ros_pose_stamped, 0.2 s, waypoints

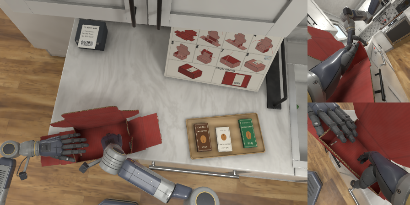R 485 -23 941, -20 -11 -97, 86 46 -23, 71, tips 15 6 124, 24 95 125, 6 90 126, -10 41 66, -21 39 60. L 472 135 909, 13 -65 -75, -12 74 -67, 30, tips 56 -104 74, 26 -145 94, 4 -153 102, -18 -145 97, -40 -123 85. Base. Camera 381 -195 1990, 30 3 -95, 11 -99 1
right_pose: {position: {x: 0.4845, y: -0.0226, z: 0.9413}, orientation: {x: -0.512, y: -0.851, z: 0.099, w: 0.061}}
right_gripper: {position: 0.0713}
right_thumb: {thumb_x: 0.0153, thumb_y: 0.0062, thumb_z: 0.1241}
right_index: {index_x: 0.0241, index_y: 0.0949, index_z: 0.1248}
right_middle: {middle_x: 0.0064, middle_y: 0.0900, middle_z: 0.1255}
right_ring: {ring_x: -0.0103, ring_y: 0.0406, ring_z: 0.0659}
right_little: {little_x: -0.0213, little_y: 0.0389, little_z: 0.0597}
left_pose: {position: {x: 0.4725, y: 0.1353, z: 0.9095}, orientation: {x: -0.080, y: 0.931, z: -0.354, w: 0.042}}
left_gripper: {position: 0.0304}
left_thumb: {thumb_x: 0.0558, thumb_y: -0.1038, thumb_z: 0.0744}
left_index: {index_x: 0.0263, index_y: -0.1452, index_z: 0.0942}
left_middle: {middle_x: 0.0041, middle_y: -0.1532, middle_z: 0.1020}
left_ring: {ring_x: -0.0177, ring_y: -0.1445, ring_z: 0.0969}
left_little: {little_x: -0.0397, little_y: -0.1226, little_z: 0.0854}
base: {forward: 0.0000, left: 0.0000, turn_left: 0.000}

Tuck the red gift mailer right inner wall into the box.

right_pose: {position: {x: 0.4843, y: -0.0225, z: 0.9339}, orientation: {x: -0.510, y: -0.850, z: 0.113, w: 0.067}}
right_gripper: {position: 0.0497}
right_thumb: {thumb_x: 0.0152, thumb_y: 0.0219, thumb_z: 0.1237}
right_index: {index_x: 0.0230, index_y: 0.0853, index_z: 0.1259}
right_middle: {middle_x: 0.0064, middle_y: 0.0839, middle_z: 0.1245}
right_ring: {ring_x: -0.0104, ring_y: 0.0406, ring_z: 0.0635}
right_little: {little_x: -0.0207, little_y: 0.0389, little_z: 0.0572}
left_pose: {position: {x: 0.4752, y: 0.1352, z: 0.9031}, orientation: {x: -0.081, y: 0.934, z: -0.346, w: 0.041}}
left_gripper: {position: 0.0293}
left_thumb: {thumb_x: 0.0553, thumb_y: -0.1045, thumb_z: 0.0739}
left_index: {index_x: 0.0263, index_y: -0.1428, index_z: 0.0985}
left_middle: {middle_x: 0.0041, middle_y: -0.1528, middle_z: 0.1024}
left_ring: {ring_x: -0.0181, ring_y: -0.1448, ring_z: 0.0976}
left_little: {little_x: -0.0406, little_y: -0.1191, little_z: 0.0891}
base: {forward: 0.0000, left: 0.0001, turn_left: 0.000}
